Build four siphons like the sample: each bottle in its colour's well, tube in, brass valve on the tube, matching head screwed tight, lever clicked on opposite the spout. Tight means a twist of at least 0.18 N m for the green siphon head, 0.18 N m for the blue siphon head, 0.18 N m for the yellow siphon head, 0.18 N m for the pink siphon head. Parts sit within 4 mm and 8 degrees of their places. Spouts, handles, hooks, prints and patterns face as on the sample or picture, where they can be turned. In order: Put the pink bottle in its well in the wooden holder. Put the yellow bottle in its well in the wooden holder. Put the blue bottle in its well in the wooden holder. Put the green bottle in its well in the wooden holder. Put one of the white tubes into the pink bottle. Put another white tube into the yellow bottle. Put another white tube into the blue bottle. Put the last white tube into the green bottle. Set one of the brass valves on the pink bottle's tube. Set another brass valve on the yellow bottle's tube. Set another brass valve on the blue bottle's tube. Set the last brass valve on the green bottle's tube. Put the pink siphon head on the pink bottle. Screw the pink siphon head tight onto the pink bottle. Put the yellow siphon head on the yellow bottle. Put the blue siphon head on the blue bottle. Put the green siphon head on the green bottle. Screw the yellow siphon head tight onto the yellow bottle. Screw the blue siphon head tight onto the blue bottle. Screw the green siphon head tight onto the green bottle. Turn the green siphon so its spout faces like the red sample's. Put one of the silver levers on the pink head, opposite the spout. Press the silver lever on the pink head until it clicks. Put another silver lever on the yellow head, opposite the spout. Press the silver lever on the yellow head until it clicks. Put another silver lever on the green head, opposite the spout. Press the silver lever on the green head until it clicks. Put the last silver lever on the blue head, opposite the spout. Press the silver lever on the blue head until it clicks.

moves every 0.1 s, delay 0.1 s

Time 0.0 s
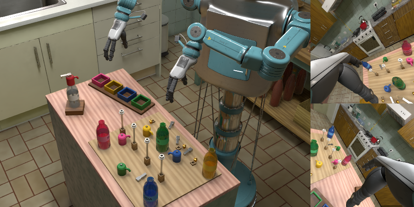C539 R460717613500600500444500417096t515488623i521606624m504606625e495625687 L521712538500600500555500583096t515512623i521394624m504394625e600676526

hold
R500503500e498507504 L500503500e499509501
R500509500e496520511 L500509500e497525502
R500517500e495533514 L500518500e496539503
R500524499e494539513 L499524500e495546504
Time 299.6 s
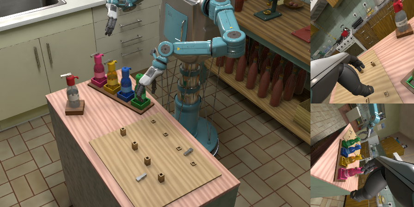C539 R438743707462589473522480404067t515506624i521588626m504587626e459745799 L492756586500600500571500571060t515491624i524416625m507416625e582698598

L537516461
L537516461500501500500
L536515461500501500500
L537515461500501500500
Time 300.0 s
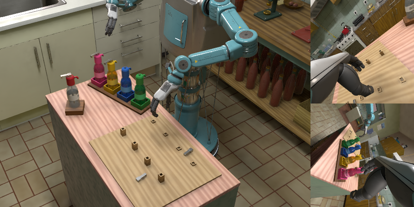C539 R438743707462589473522481404067t515506624i521588626m504587626e460745799 L509764567500600500572500569060t515491624i524416625m507416625e595699600

L537516461500502500500
L536516461
L536519462499501500500
L533525465499501500500
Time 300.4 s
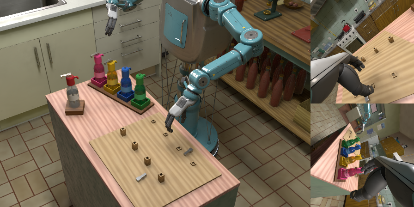C539 R438743707462589473522481404067t515506624i521588626m504587626e460745799 L525770550499600500574500568060t515491624i524416625m507416625e602700602

L529531470500502500500
L519532480
L510528489
L503517496
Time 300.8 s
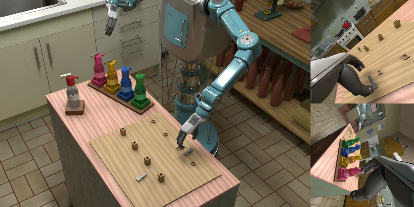C539 R438743707462589473522481404067t515506624i521588626m504587626e459745799 L535783539499600501575500566060t515491624i524416625m507416625e599704602

hold
hold
hold
L501508500499498499500
L501516500499497499500e493502498
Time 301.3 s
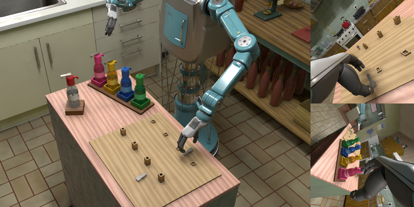C539 R438743707462589473522481404067t515506624i521588626m504587626e460745799 L536786539499600500575500566060t515491624i524416625m507416625e597706602

L500519500
L500517500500499500500t500497500i500503500m500503500
L501512501t500495500i500505500m500505500
L500505500t500495500i500505500m500505500
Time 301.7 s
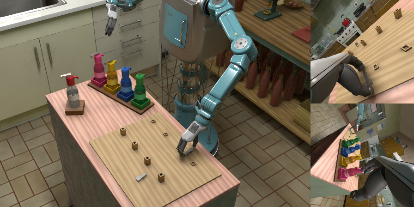C539 R438743707462589473522481404067t515506624i521588626m504587626e459745799 L536792539500600499573500568060t515491624i524416625m507416625e594708601

Lt500495500i500505500m500505500
Lt500496500i500505500m500505500
Lt499496500i500505500m500505500
Lt499496500i500505500m500505500
